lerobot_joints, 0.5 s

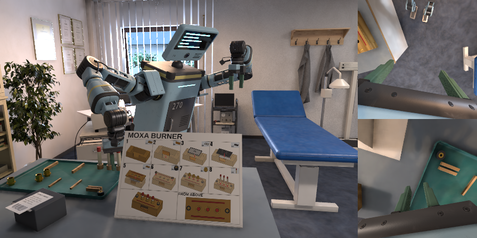R joints 39 117 -60 108 -72 51 22, 237 -621 87, -1 0 -100, -50 -87 0, 30. L joints 121 18 -69 91 105 -115 79, 428 60 373, 0 0 -100, 0 100 0, 110. Torso joints 477. Base. Camera 1073 -1267 512, -61 77 -21, 79 62 -1
{"right_j1.pos": 38.9, "right_j2.pos": 117.2, "right_j3.pos": -60.3, "right_j4.pos": 107.8, "right_j5.pos": -71.7, "right_j6.pos": 51.0, "right_j7.pos": 22.1, "right_grip.pos": 28, "left_j1.pos": 120.7, "left_j2.pos": 17.7, "left_j3.pos": -68.6, "left_j4.pos": 91.3, "left_j5.pos": 105.2, "left_j6.pos": -114.6, "left_j7.pos": 79.5, "left_grip.pos": 100, "t1.pos": 477.0, "forward.pos": 0.0, "left.pos": 0.0, "turn_left.pos": 0.0}

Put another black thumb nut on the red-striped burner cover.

{"right_j1.pos": 41.8, "right_j2.pos": 110.5, "right_j3.pos": -64.9, "right_j4.pos": 92.5, "right_j5.pos": -69.0, "right_j6.pos": 53.2, "right_j7.pos": -11.1, "right_grip.pos": 28, "left_j1.pos": 120.7, "left_j2.pos": 17.7, "left_j3.pos": -68.6, "left_j4.pos": 91.3, "left_j5.pos": 105.2, "left_j6.pos": -114.6, "left_j7.pos": 79.5, "left_grip.pos": 100, "t1.pos": 477.0, "forward.pos": 0.1, "left.pos": 0.0, "turn_left.pos": 0.0}
